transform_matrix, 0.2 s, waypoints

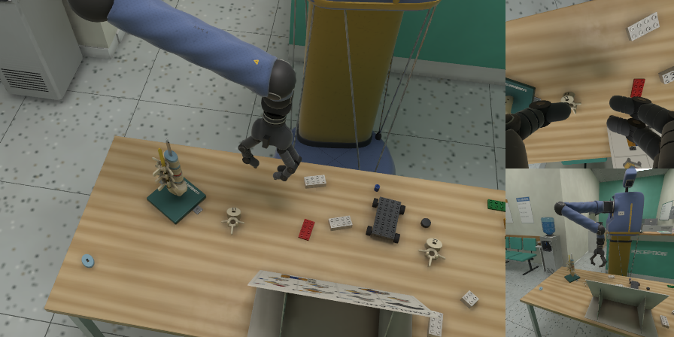R 535 -278 168, 20 -9 -98, 36 93 -1, 49, tips 0 -36 159, 15 35 161, -15 34 161. Base. Camera 1377 -249 1415, -56 -5 -83, -6 100 -1
matrix: -0.911 0.360 0.202 0.535 0.350 0.933 -0.086 -0.278 -0.219 -0.008 -0.976 0.168; gripper: 0.049; thumb: 0.000 -0.036 0.159; index: 0.015 0.035 0.161; middle: -0.015 0.034 0.161
base: 0.000 0.000 0.000

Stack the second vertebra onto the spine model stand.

matrix: -0.910 0.351 0.220 0.554 0.340 0.936 -0.088 -0.219 -0.236 -0.005 -0.972 0.160; thumb: 0.000 -0.037 0.159; index: 0.015 0.034 0.161; middle: -0.015 0.035 0.161
